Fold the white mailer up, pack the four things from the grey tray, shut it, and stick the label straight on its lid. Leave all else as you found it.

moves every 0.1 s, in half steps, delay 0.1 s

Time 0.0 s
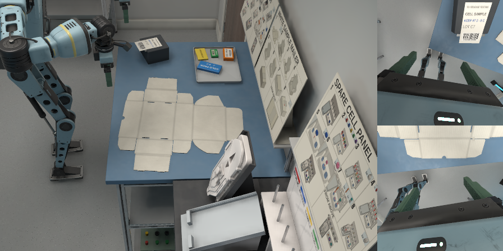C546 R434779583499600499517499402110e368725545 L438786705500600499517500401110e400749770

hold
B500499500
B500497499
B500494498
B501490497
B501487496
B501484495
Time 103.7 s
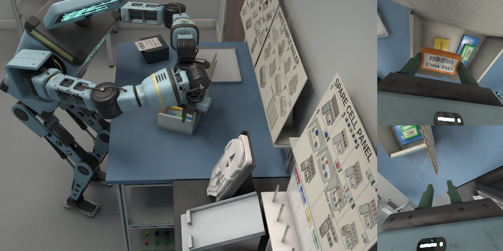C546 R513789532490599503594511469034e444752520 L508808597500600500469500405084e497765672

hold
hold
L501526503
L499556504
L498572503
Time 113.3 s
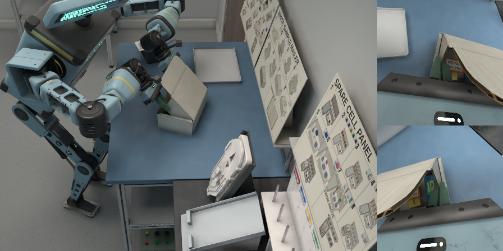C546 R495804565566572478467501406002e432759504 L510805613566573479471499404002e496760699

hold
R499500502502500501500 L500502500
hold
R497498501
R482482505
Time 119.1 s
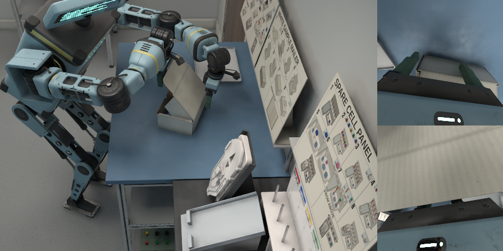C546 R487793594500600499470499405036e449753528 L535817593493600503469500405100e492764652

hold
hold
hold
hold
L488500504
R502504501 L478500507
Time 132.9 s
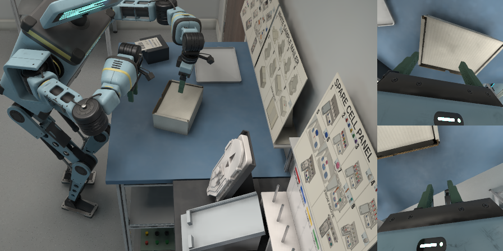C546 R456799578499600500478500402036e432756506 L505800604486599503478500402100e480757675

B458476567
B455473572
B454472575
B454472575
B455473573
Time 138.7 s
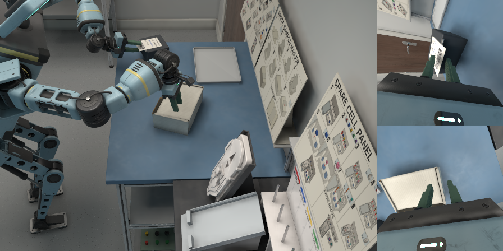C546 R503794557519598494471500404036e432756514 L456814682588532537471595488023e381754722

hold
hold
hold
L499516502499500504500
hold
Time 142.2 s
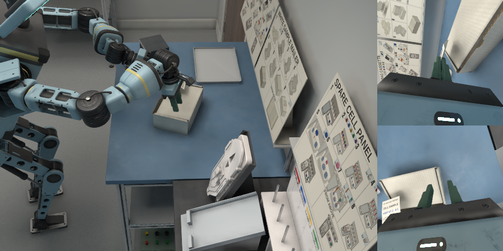C546 R503794557519598494471500404036e432756514 L492792601593532481469595506000e400778677

L536502428499518497500
L523502451500512500500
L511502476
L504500493500502500500
hold
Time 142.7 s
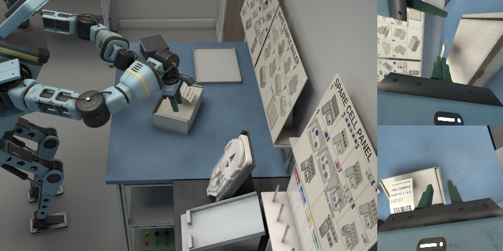C546 R503794557519598494471500404036e432756514 L497792589591532472470595509000e401777667

hold
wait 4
L502502501
hold
hold
R519506525 L501522496
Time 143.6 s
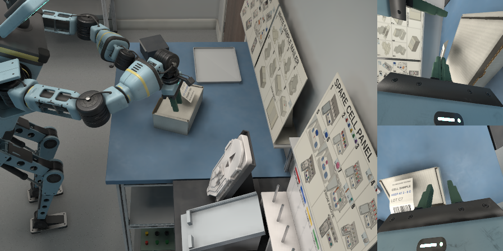C546 R503794557519598494471500404036e432756514 L498792590591532472470595509000e401777667

R536512551 L500544493
R543520565 L498550496
R540524565 L494544501e497520501
R532530567 L492540502
R525534563 L491538503
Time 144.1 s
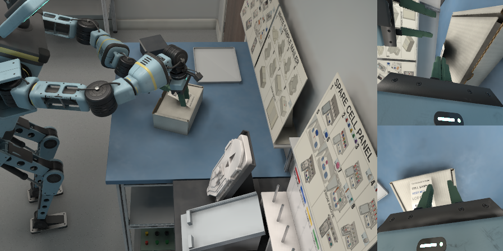C546 R511798571519598494471500404036e438758534 L497803589591531472470595509000e400783666

R522534558 L491536503
R517534550 L492532502
R509534530 L494520501
R503536509
R500532500 L498500499
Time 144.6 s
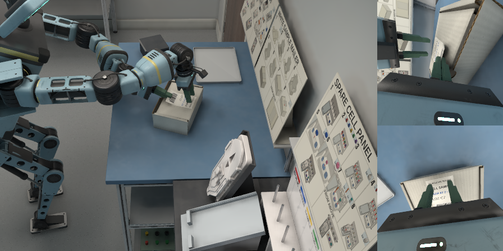C546 R515808584519598494471500404036e440762546 L495810589591531472470595509000e399788667

R500524500
hold
R498510499
hold
hold
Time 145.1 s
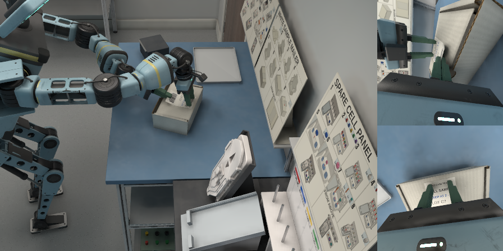C546 R515811583520598494471500404036e440763545 L495810589591531472470595509000e399788667

R500510500 L500500500500500500514
L500500500500500500508
hold
hold
L494504501
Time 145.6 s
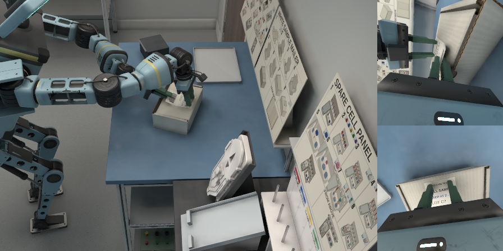C546 R515811584519598494471500404036e440763546 L495810589591531472471595509006e399788666

L477502506
L454502515
L442504522
L440512522e493514550
L458534513
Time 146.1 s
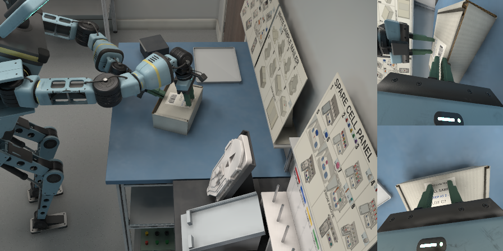C546 R515811584519598494472500404036e440763546 L485810592591531472471595509005e398791677

L482558505
L503562499
R501508498 L516554494
R486510503502500504500 L521554494
R470510509504502508500e500496471
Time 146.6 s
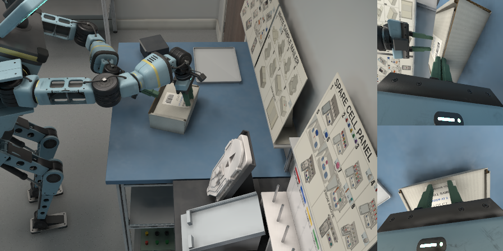C546 R514811584520598494472500404036e440764544 L482812593592526472475596509001e397794676

R461512512502502511500
R457512514502500511500
R458512516504500512500
R458512516504500512500
R458510516503500509500
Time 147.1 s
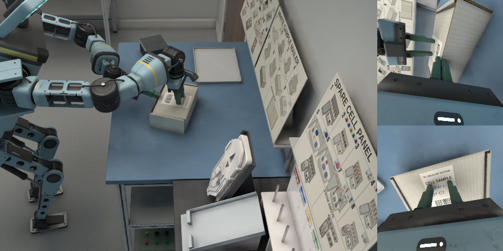C546 R503812587512599496471500404036e439764537 L483812592592526472475597508002e397794676

R457510514503500509500
R463510512503500509500
R469510511503500509500
R483510508
R496508502
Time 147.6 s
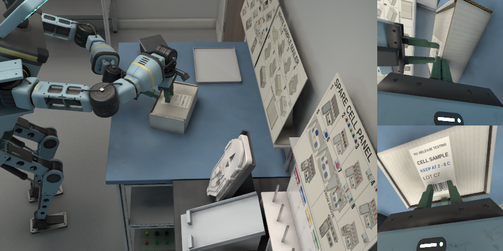C546 R492812590505600498471500404036e439765534 L483812592592526472475597508002e397794676

hold
hold
hold
hold
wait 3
R507508500502500504500 L504536501
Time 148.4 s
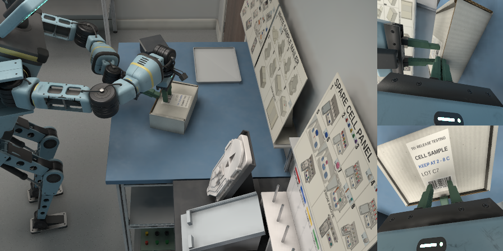C546 R491812590505600498471500404036e439765533 L483812592592526472475597508002e397794676

R507508500503500507500 L502524501
R506508499 L498512503
R502508501 L491500503
R496508502502500501500 L474492509
R491508503 L462486513
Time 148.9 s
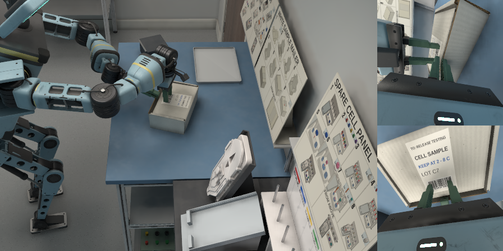C546 R491812591502600499472500404036e439765534 L480811593591530472471595509006e397793679

L471488512
L489496505
hold
hold
hold
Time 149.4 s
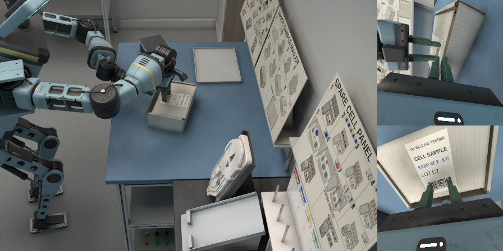C546 R490812591502600499472500404036e439765533 L476810595591531472470595509006e396792681

hold
L491524496500494500500e498510492
L484544494500488500500
L498544492
R498508499 L516530494
R489508502 L516516498
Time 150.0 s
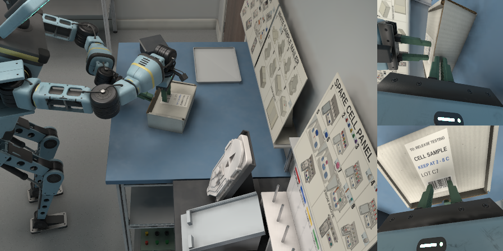C546 R490812591502600499472500404036e439766533 L476817593592531477470595507006e396796677

R481508504
R477510506e498500489
R477510506e498498489 L504506501
R483510503501502503500
L503506499
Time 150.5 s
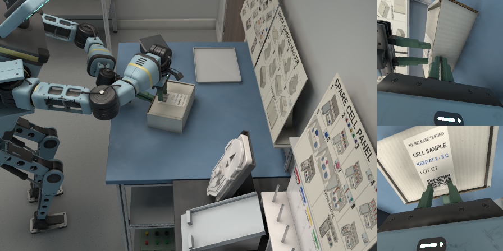C546 R486812592503600499472500404036e438765531 L476818593592531477470595507006e395797677

hold
hold
R491480499500496500504 L482492509501500503534
R484452492499490497500 L464480522501500506500
R474434463502492494500 L467464543503500509500
R460442435501496496500 L478458562503500517500
